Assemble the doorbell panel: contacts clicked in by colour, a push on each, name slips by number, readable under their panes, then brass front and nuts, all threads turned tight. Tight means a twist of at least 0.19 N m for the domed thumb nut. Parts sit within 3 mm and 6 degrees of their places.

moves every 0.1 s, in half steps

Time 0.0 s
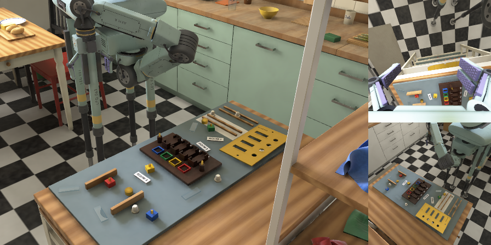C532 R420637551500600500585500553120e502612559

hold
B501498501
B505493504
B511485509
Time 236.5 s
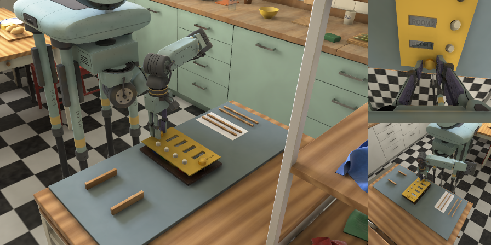C532 R482674518500600500442500418031e516624600

R500500500500386500500e502502498
R500500500500388500500e503504497
R500500500500388498500e500498500
R500500500500388498500e493490504
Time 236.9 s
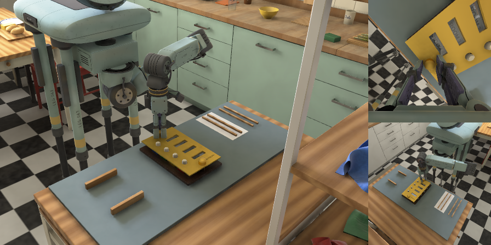C532 R482674518501600501522500402031e516624600

R500500500500396500483e478470513
R500500500500434500500
R500500500500474500500
hold
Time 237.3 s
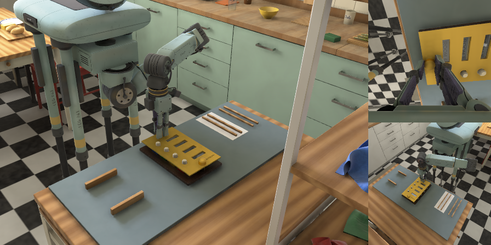C532 R482674518500600501558501419024e513619602

hold
hold
hold
hold
R500500500500546500500
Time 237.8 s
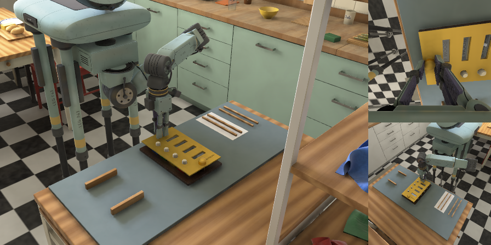C532 R482674518500600501558501419023e513619602

R500500500500592500500
R500500500500612500500e548576467
R500500500500614502500e536562469
R500500500500614502500e519536484
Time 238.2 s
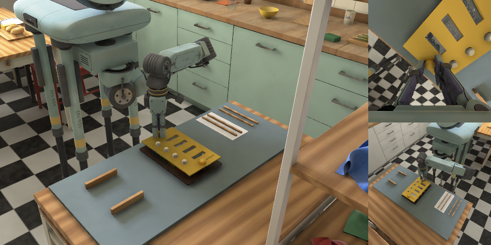C532 R482674518500600501487501401023e521632596

R500500500500612500500e507514494
R500500500500612500500e502504500
R500500500500614500500e497496505
R500500500500612500500e497496505
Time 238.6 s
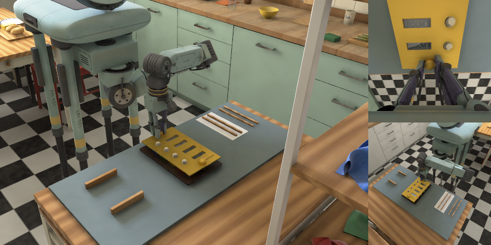C532 R482674518501600500418501443023e522633596

R500500500500612500500e497496505
R500500500500612500500e500502500
R500500500502612500500e503506497
R500500500502612500500e502504498
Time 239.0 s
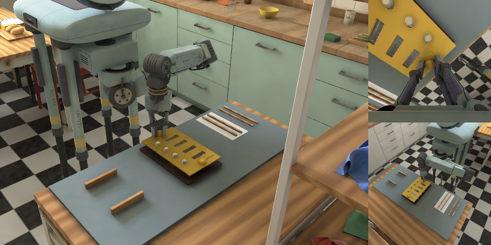C532 R482674518501600499402501522023e522634596

R500500502502614502500e497496505
R500500502500614502500e497498505
R500500502500614500500e502506498
R500500502502612500500e503504495
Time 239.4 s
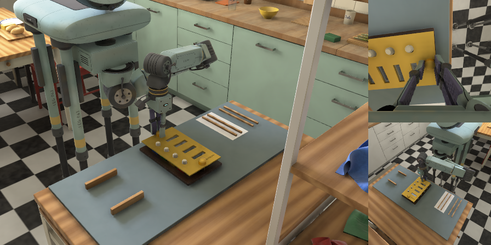C532 R482674518500600499450501587023e522634596

R500500502502612500500e502502498
R500500502502614500500e498496500
R502500502502614500500e497492503
R502500502502612500500e498494500
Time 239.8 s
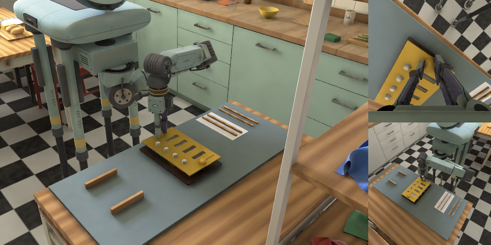C532 R482674518500600499531501595023e522634597

R502500502502614500500e503504493
R502500500502612500500e501500496
R502500500502612500500e500496498
R502500500502612500500e500494498
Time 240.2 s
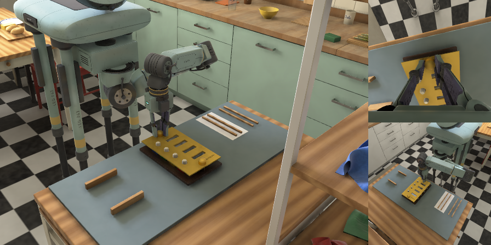C532 R482674518499600500591501541023e522635596

R502500500500604500500e508514488
R502500500500566500500
R502500500500524498500
hold
